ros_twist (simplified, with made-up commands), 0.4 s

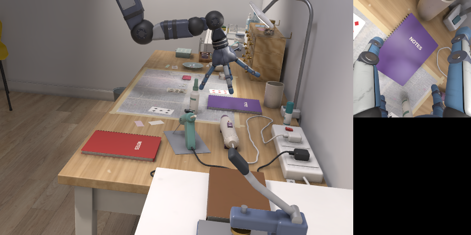R 445 -214 847, 32 -16 -94, -49 -87 -2, 150, tips 0 -86 147, 108 0 135, 0 86 147, -114 0 129. Base. Camera -374 -1506 1281, 39 85 -36, 92 -39 7

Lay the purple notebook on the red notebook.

twist: {linear: {x: 0.062, y: 0.020, z: -0.099}, angular: {x: 0.23, y: 0.42, z: 0.02}}
gripper: {position: 0.150}
thumb: {thumb_x: 0.000, thumb_y: 0.000, thumb_z: 0.000}
index: {index_x: 0.000, index_y: 0.000, index_z: 0.000}
middle: {middle_x: 0.000, middle_y: 0.000, middle_z: 0.000}
ring: {ring_x: 0.000, ring_y: 0.000, ring_z: 0.000}
cmd_vel: {linear: {x: 0.000, y: 0.000}, angular: {z: 0.000}}
